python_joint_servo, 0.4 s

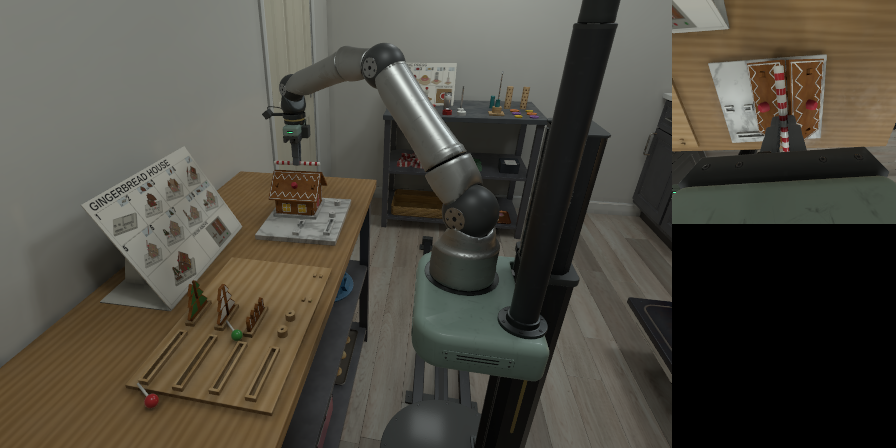R joints 39 39 4 70 -3 71 -37, 543 -365 193, 0 0 -100, 5 -100 0, 10. Torso joints 520. Base. Camera 141 827 620, 20 -86 -47, -98 -22 -2
arm.servo_j([0.674, 0.687, 0.076, 1.225, -0.047, 1.233, -0.648])
arm.gripper.move(0.010)
torso.move(0.520)
base.move(0.000, 0.000, 0.000)

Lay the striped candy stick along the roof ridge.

arm.servo_j([0.675, 0.708, 0.069, 1.224, -0.047, 1.205, -0.635])
arm.gripper.move(0.000)
